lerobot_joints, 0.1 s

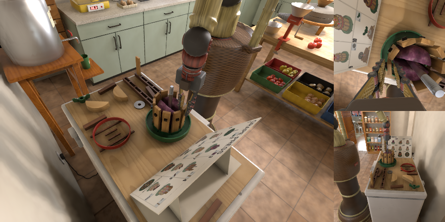R joints -39 15 41 94 1 29 7, 429 324 171, 0 0 -100, 52 -86 -1, 23. Torso joints 402. Base. Camera 746 710 674, -35 -58 -73, -89 46 6
{"j1.pos": -38.8, "j2.pos": 15.1, "j3.pos": 41.0, "j4.pos": 94.2, "j5.pos": 0.8, "j6.pos": 29.4, "j7.pos": 6.9, "grip.pos": 17, "t1.pos": 402.2, "forward.pos": 0.0, "left.pos": 0.0, "turn_left.pos": 0.0}

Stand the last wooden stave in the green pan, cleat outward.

{"j1.pos": -38.9, "j2.pos": 14.9, "j3.pos": 41.0, "j4.pos": 94.4, "j5.pos": 0.7, "j6.pos": 29.3, "j7.pos": 7.0, "grip.pos": 20, "t1.pos": 402.2, "forward.pos": 0.0, "left.pos": 0.0, "turn_left.pos": 0.0}
